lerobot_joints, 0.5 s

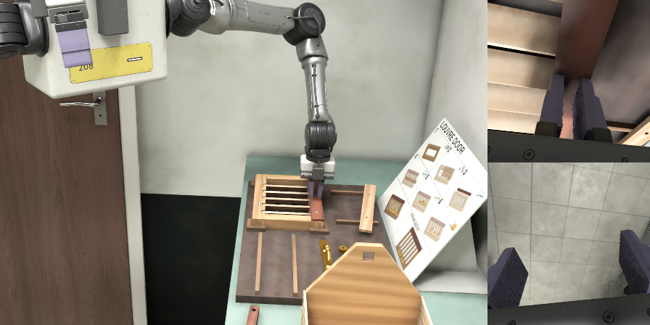R joints 117 50 -91 102 -73 98 -15, 503 -251 630, 13 6 -99, 93 -36 10, 94. L joints 33 83 -91 101 64 -36 -10, 248 534 75, 0 0 -100, 65 76 0, 14. Torso joints 526. Base. Camera 1348 -591 840, -72 56 -40, 61 79 2
{"right_j1.pos": 116.9, "right_j2.pos": 49.7, "right_j3.pos": -90.8, "right_j4.pos": 101.9, "right_j5.pos": -72.7, "right_j6.pos": 98.1, "right_j7.pos": -14.8, "right_grip.pos": 100, "left_j1.pos": 33.1, "left_j2.pos": 83.3, "left_j3.pos": -91.4, "left_j4.pos": 100.8, "left_j5.pos": 64.4, "left_j6.pos": -35.7, "left_j7.pos": -9.7, "left_grip.pos": 14, "t1.pos": 525.6, "forward.pos": 0.0, "left.pos": 0.0, "turn_left.pos": 0.0}

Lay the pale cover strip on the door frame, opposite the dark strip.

{"right_j1.pos": 116.9, "right_j2.pos": 49.6, "right_j3.pos": -90.8, "right_j4.pos": 101.9, "right_j5.pos": -72.7, "right_j6.pos": 98.1, "right_j7.pos": -14.8, "right_grip.pos": 100, "left_j1.pos": 37.1, "left_j2.pos": 85.6, "left_j3.pos": -87.1, "left_j4.pos": 96.2, "left_j5.pos": 78.0, "left_j6.pos": -41.0, "left_j7.pos": -28.7, "left_grip.pos": 45, "t1.pos": 526.1, "forward.pos": -0.1, "left.pos": -0.1, "turn_left.pos": 0.0}
